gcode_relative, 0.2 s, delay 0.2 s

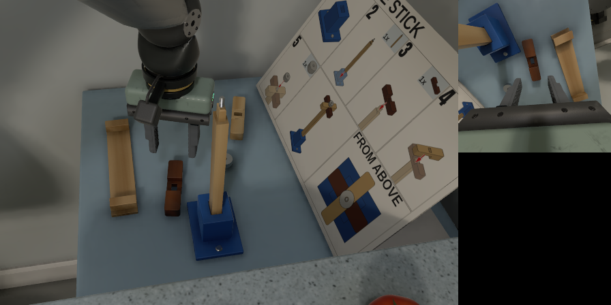R 555 237 82, 0 0 -100, -95 32 0, 48. Camera 517 -213 574, 18 64 -75, 98 -21 6

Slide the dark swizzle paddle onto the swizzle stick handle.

G91 G1 X-0.2 Y0.4 Z-12.5 A0.2 B-0.1 C1.5 S48.1
